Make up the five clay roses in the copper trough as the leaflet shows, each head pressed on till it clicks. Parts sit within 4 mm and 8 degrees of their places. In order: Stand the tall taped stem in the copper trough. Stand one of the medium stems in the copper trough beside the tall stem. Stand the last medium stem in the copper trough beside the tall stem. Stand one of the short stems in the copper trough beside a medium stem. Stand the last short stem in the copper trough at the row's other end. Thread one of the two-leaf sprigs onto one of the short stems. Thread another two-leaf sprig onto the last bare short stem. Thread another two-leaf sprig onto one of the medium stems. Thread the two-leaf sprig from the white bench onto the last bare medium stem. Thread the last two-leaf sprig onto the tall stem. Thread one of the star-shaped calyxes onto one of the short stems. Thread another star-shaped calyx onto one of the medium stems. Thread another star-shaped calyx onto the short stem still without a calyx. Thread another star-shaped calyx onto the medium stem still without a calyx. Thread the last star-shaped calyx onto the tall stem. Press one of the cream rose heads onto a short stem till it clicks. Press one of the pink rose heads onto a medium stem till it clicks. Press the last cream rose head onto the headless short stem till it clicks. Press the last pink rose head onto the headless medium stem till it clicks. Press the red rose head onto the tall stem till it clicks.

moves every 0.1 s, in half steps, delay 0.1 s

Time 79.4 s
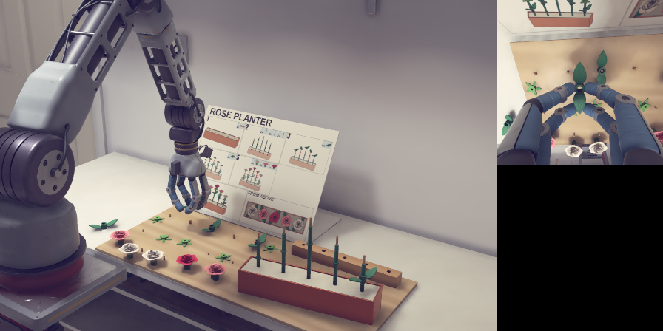C522 R466679630500600501579500439012t518486646i518514646m482511645r482487645e443536585

R550466400500512500500
R553466399500512500500
R551466398498514499500
R551466398499514497500
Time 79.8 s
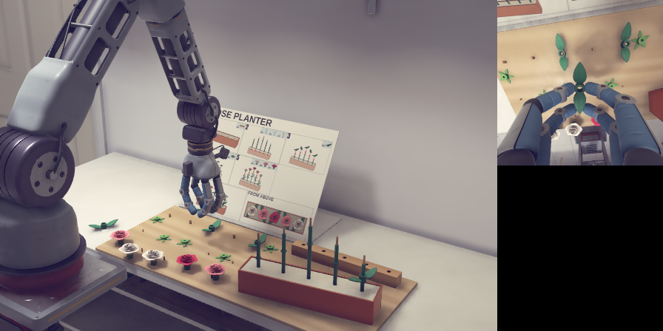C522 R477672609501600501573500432012t518486646i518514646m482511645r482487645e449527572

R550466400499512497500
R552466401498512499500
R550466400498512499500
R550466400498514499500
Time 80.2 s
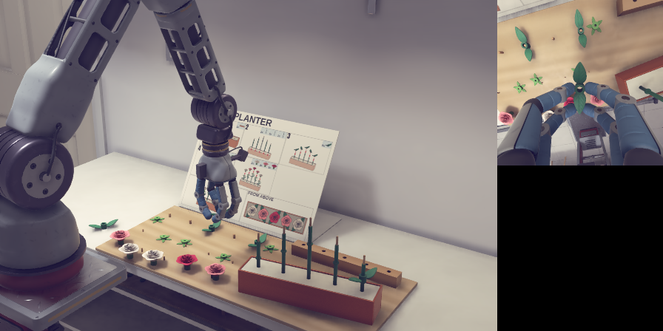C522 R487665589502600500567499426012t518486646i518514646m482511645r482487645e452519557

R548468403498512499500
R544474419500510500500
R532480435501508498500
R521486459499506497500
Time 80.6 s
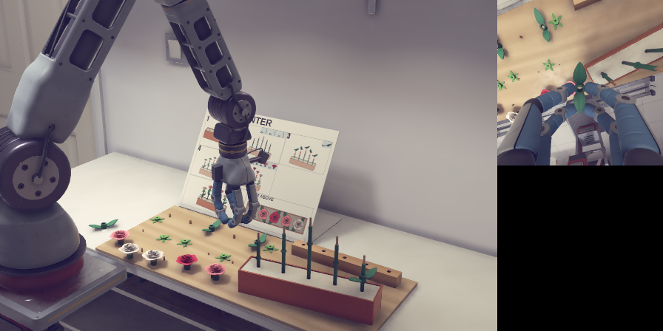C522 R497659569502600501560499420012t518486646i518514646m482511645r482487645e454515543

R511492476498504499500
R506496492
R502498496
hold
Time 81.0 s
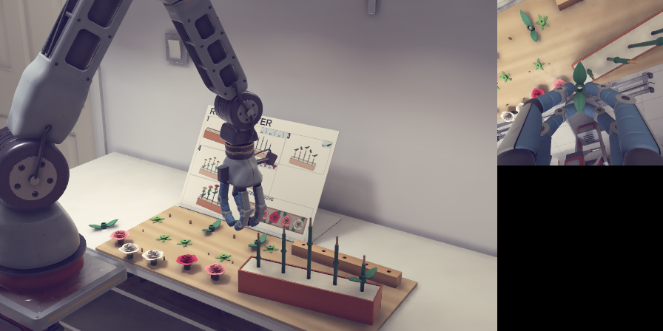C522 R499657563502600500558499418012t518486646i518514646m482511645r482487645e454513540

hold
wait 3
R505502498
R510504493501500498500
R516508490502500496500
